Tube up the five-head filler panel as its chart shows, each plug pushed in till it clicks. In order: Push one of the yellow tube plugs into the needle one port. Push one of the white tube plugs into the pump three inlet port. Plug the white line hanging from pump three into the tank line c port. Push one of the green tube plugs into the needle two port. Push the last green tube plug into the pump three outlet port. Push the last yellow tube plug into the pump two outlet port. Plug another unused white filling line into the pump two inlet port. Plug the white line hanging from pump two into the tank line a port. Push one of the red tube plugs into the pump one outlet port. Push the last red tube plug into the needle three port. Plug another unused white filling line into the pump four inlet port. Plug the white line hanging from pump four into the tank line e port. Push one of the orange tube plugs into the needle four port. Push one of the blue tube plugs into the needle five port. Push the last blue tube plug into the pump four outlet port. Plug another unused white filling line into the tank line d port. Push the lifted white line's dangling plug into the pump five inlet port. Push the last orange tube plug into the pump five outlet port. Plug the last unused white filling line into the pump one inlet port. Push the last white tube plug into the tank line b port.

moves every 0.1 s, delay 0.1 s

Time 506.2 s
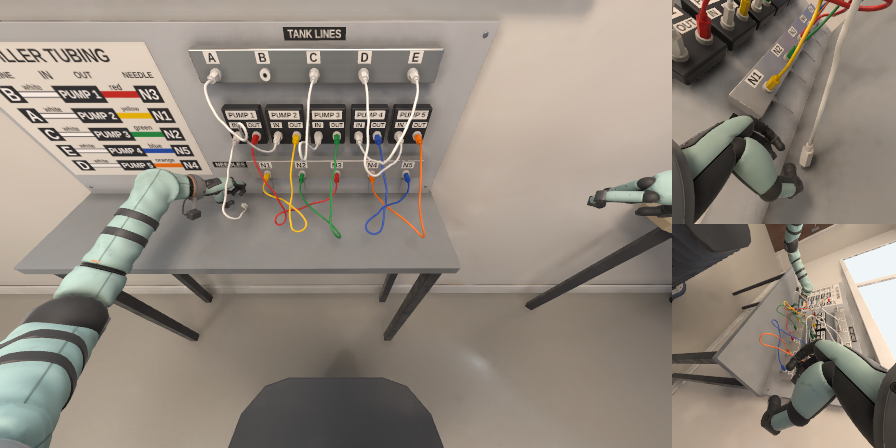C550 R600560306511588546403499525025t513513591i513566591m505537562e634565229 L424619372514596525436529429012t514478590i514443591m505463562e394593274 E500543

L508510497
L509511497
L508509497
L505506497
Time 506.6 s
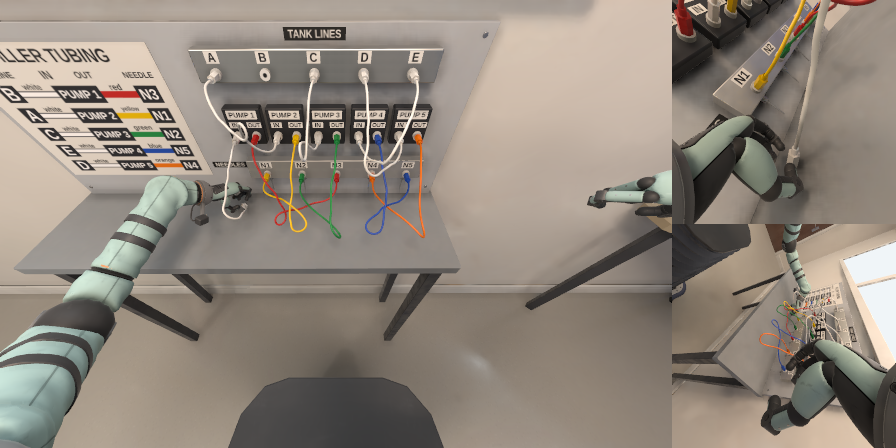C550 R600560306511588546403499525025t513513591i513566591m505537562e634565229 L428624371514596525436529429012t514478590i514443591m505463562e396596273 E500543

L503504497
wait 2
Lt500498500i500503500
Lt500495500i500505500
hold
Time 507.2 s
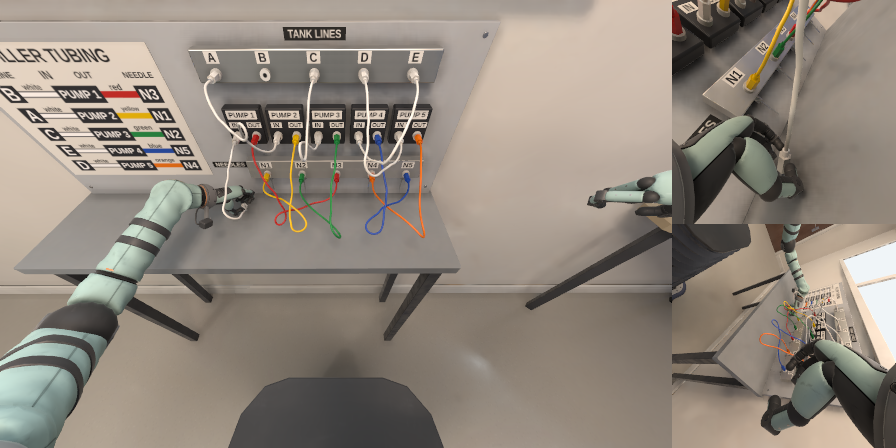C550 R600560306511588546403499525025t513513591i513566591m505537562e634565229 L429625370514596525436529429011t514477590i514444591m505463562e396597272 E500543

Li501505500
Li501505500
Li500505500
Lt500501499i500502499
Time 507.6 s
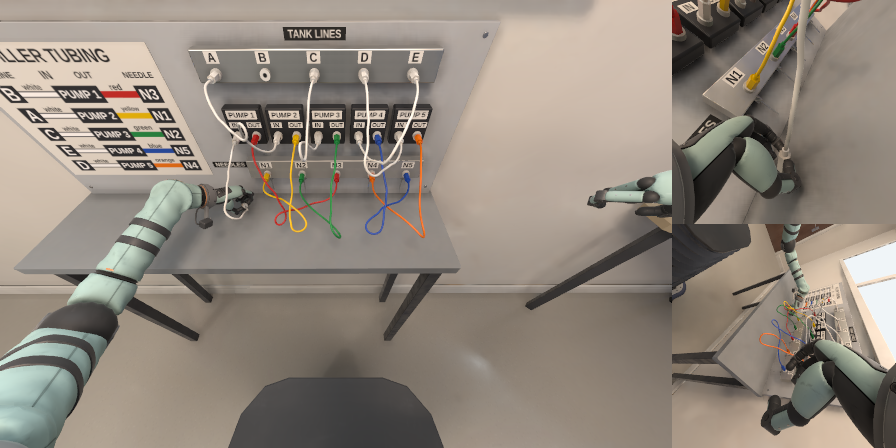C550 R600560306511588546403499525025t513513591i513566591m505537562e634565229 L429625370514596525436529429005t514473590i515449592m505463562e396597272 E500543

Lt501495497i501506496m500500498
Lt502489494i502509493m500500497
Li502510494
Lt501487495i502512494m500500497
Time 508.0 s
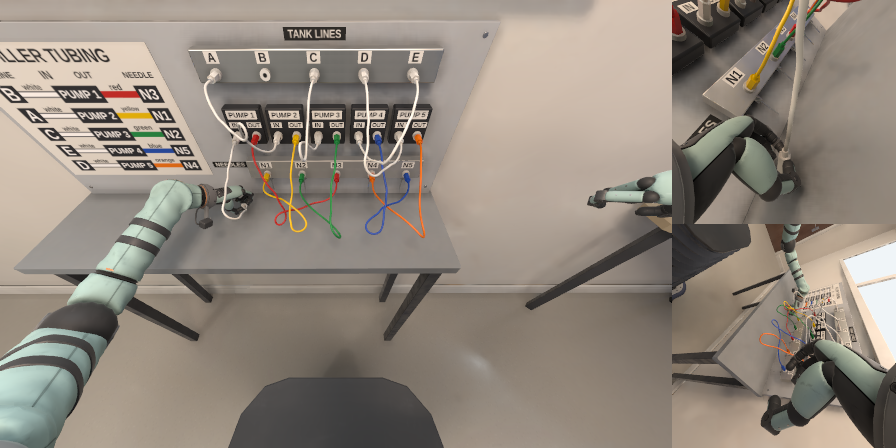C550 R600560306511588546403499525025t513513591i513566591m505537562e634565229 L429625370514596525436529429004t515473589i515451591m505463560e396597272 E500543

hold
Lt501487494m500500497
hold
hold
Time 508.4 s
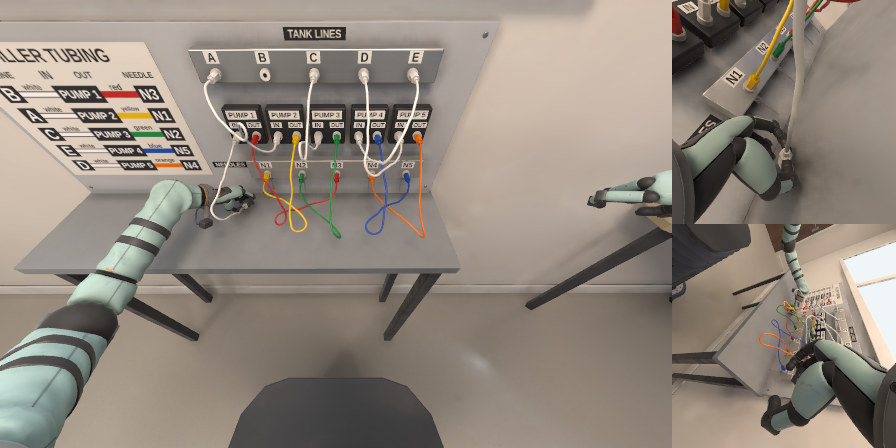C550 R600560306511588546403499525025t513513591i513566591m505537562e634565229 L429625370514596525436529429001t513471589i522452592m505463557e396597272 E500543

Lt505489495i496512492m500500498
hold
hold
Li500512492m500499498
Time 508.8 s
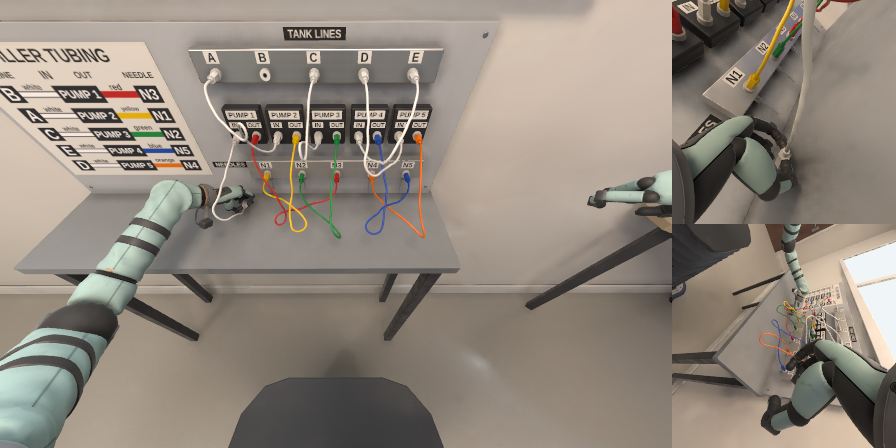C550 R600560306511588546403499525025t513513591i513566591m505537562e634565229 L429625370514596525436529429002t514472590i517451592m505463555e396597272 E500543

hold
hold
hold
hold
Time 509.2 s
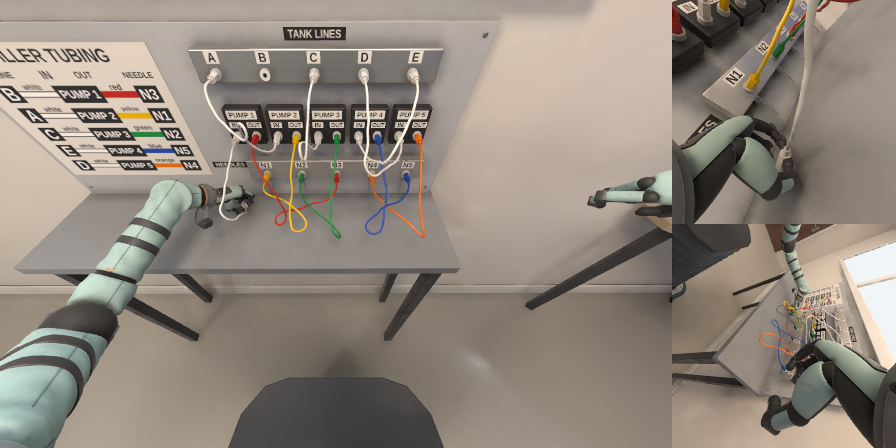C550 R600560306511588546403499525025t513513591i513566591m505537562e634565229 L429625370514596525436529429002t515472590i519452592m505462553e396597272 E500543

L494490497
L488479495
L483468492500501501500
L481460488499503503500
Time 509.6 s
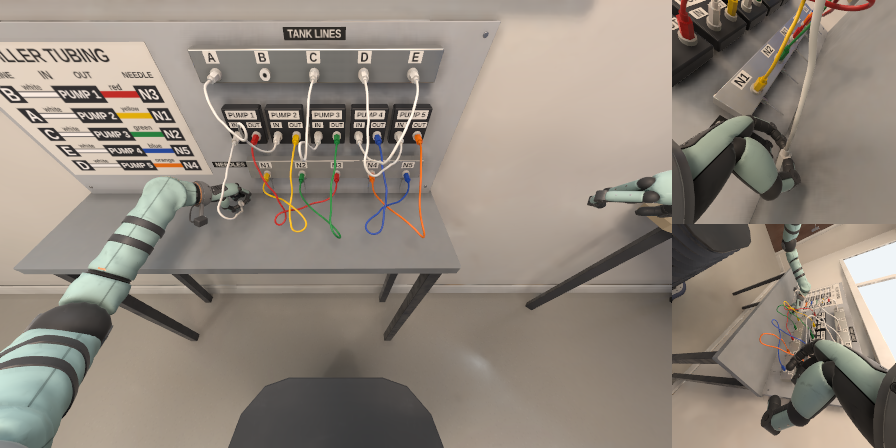C550 R600560306511588546403499525025t513513591i513566591m505537562e634565229 L426619369514596525436528429002t515472590i519452592m505462553e392593271 E500543

L482454484498505505500
L484451482498506507500
L487450479498507508500
L490451477498509508500
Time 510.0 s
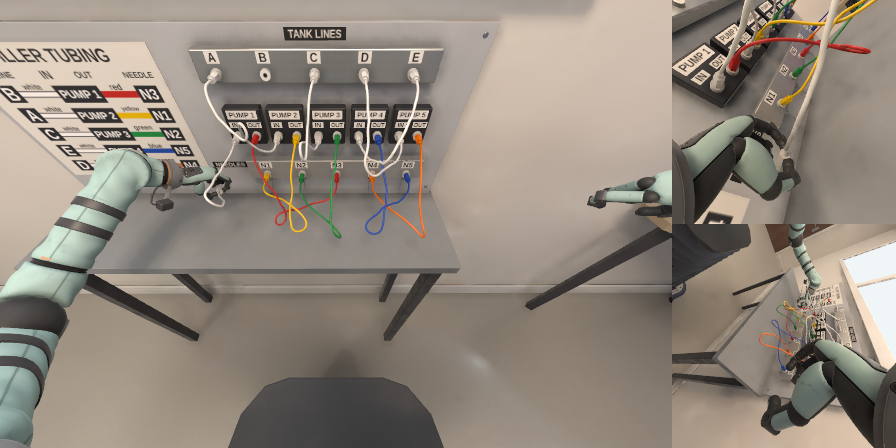C550 R600560306511588546403499525025t513513591i513566591m505537562e634565229 L418600362507597523428521433002t515472590i519452592m505462553e382581270 E500543

L493450477499510509500t503488494i499512492
L495450476499510510500
L499449476499511510500
L503449477499511511500
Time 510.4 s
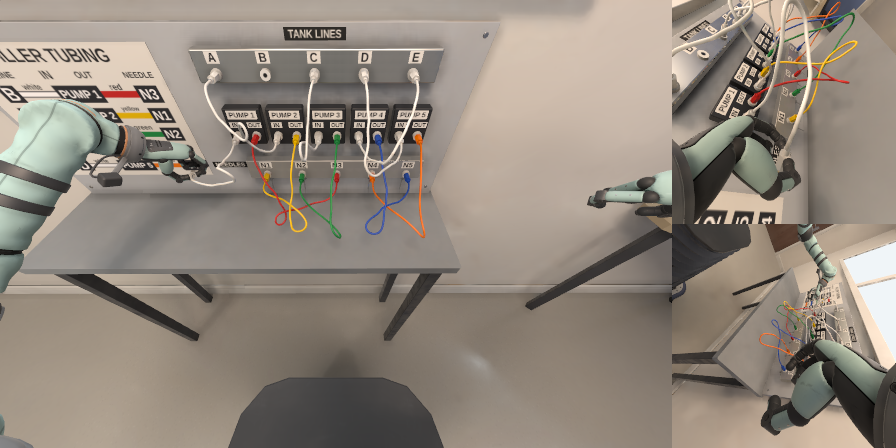C550 R600560306511588546403499525025t513513591i513566591m505537562e634565229 L415579352496598521417509444003t516472590i517452592m505462553e376565269 E500543

L507449479500512511500e499466507
L511449480501512511500e504466512
L516450482501512511500e507467513
L521451483501513511500
